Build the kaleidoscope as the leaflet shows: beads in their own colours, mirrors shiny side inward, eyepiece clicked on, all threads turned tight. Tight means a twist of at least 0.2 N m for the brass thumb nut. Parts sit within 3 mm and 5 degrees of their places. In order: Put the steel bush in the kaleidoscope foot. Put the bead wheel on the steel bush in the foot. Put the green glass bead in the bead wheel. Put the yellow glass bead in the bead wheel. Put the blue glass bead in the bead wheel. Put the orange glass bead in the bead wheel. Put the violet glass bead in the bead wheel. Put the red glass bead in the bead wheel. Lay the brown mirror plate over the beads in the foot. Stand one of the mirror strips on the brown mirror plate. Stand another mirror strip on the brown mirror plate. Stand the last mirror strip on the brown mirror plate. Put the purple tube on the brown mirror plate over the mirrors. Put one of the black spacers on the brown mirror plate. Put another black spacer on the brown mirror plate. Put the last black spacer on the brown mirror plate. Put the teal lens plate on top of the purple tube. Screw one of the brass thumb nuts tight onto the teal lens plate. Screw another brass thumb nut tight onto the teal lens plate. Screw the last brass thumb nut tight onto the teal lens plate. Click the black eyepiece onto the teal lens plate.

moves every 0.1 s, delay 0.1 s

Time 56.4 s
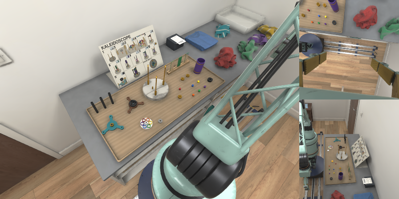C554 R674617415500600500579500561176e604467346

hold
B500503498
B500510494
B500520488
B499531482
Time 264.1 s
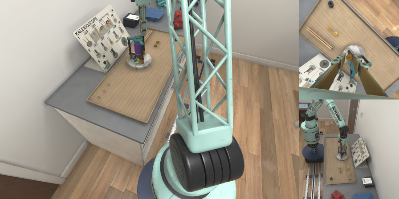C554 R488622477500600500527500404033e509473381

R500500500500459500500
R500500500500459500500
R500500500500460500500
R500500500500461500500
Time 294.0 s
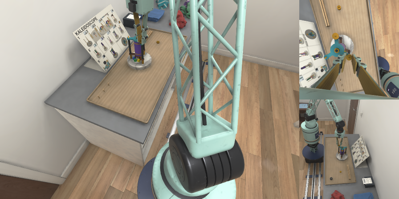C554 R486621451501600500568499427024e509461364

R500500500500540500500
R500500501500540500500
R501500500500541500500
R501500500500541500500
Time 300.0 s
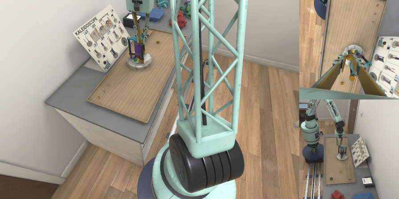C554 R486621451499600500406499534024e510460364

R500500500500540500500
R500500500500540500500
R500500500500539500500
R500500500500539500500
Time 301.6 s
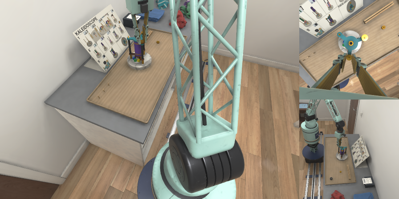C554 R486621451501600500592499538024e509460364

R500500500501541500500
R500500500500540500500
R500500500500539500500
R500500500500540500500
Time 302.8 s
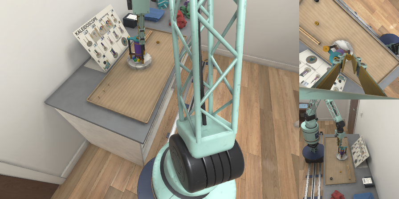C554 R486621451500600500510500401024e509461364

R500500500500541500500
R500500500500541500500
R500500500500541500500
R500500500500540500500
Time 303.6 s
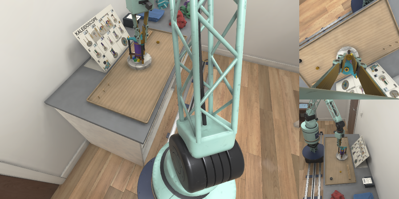C554 R486622451500600500411500454029e509461364

hold
R500500500500496500500
R500500500500481500500
R500500500500465500500
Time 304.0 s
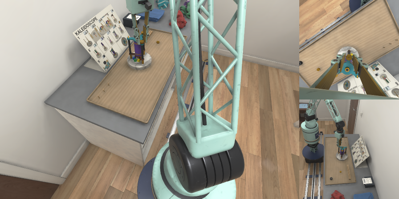C554 R486622451500600500413500451034e509461364

R500500500500459500500
R500500500500459500500
R500500500500459500500
R500500500500459500500
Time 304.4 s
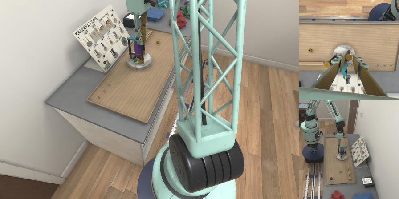C554 R486622451500600500457500410034e509461364

R500500500500459500500
R500500499500459500500
R500500499500460500500
R500500500500460500500
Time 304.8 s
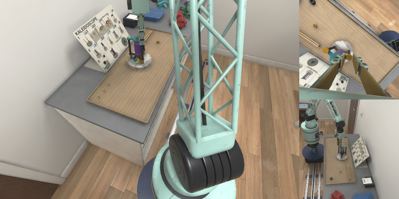C554 R486622451500600500518500402034e509461364

R500500500500459500500
R500500500500459500500
R500500500500460500500
R500500500500459500500
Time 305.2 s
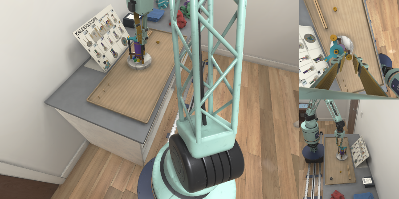C554 R486621451500600500572500431034e509460364

R500500500500459500500
R500500500500460500500
R501500500500461499500
R501500500500461500500
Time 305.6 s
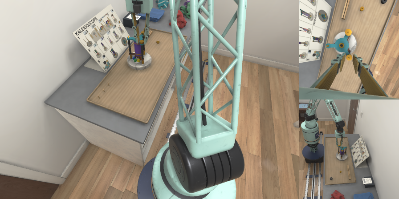C554 R486622451500600500599500485034e509460364

R500500500500461500500
R500500500500461500500
R500500500500460500500
R501500500500460500500
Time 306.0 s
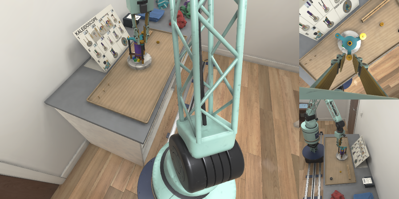C554 R486621451500600500590500544034e509460364

R500500500500460500500
R500500500500461500500
R500500500500461500500
R500500500500461500500
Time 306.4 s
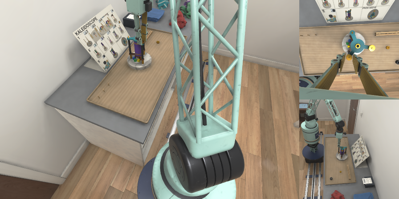C554 R487621451500600500549500587034e510460364

R500500500500461500500
R500500501500462500500
R500500501500461500500
R500500500500461500500
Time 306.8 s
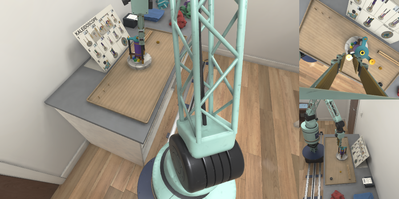C554 R487621451500600500491500600034e510460364

R500500500501461500500
R500500500501461500500
R500500500500460500500
R500500500500460500500
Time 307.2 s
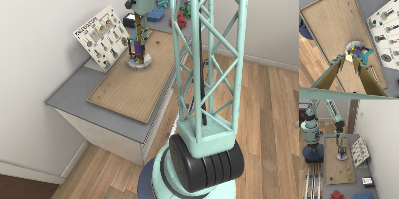C554 R486621451499600501436499577034e510460364

R500500500500459500500
R500500500500466500500
R500501501500482500500
R500500500500495500500
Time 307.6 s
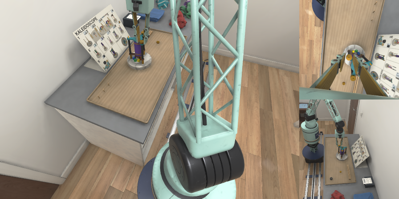C554 R486622451499600500406499533034e510460364

hold
R500500500500501500484
hold
hold
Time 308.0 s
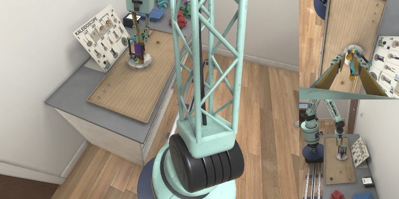C554 R486622451499600500405499532034e510460364

hold
hold
hold
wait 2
R500500500500517500500
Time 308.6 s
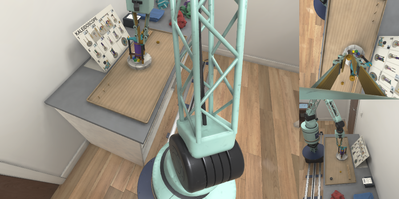C554 R487622451499600500405499532024e510460364

R500500500500534500500
R500500500500540500500
R500500500500539500500
R500500500500539500500
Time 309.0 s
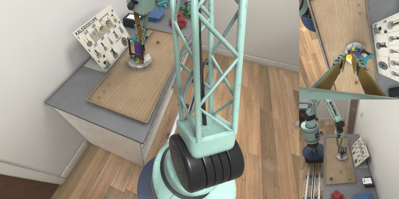C554 R487622451499600500431499573024e510460364

R500500500500539500500
R500500500500539500500
R500500500500540500500
R500500500500541500500
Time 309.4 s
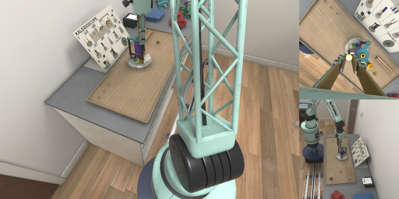C554 R487622451500600501484499599024e510460364

R500500500500540500500
R500500500500539500500
R500500500500539500500
R500500500500539500500
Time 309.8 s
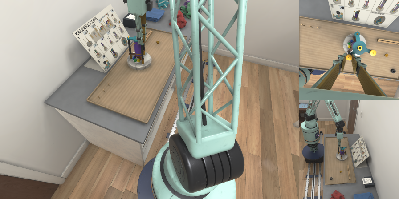C554 R487622451500600501544499590024e509460364

R500500500500538501500
R500500500500539501500
R500500500500540500500
R500500500500540500500
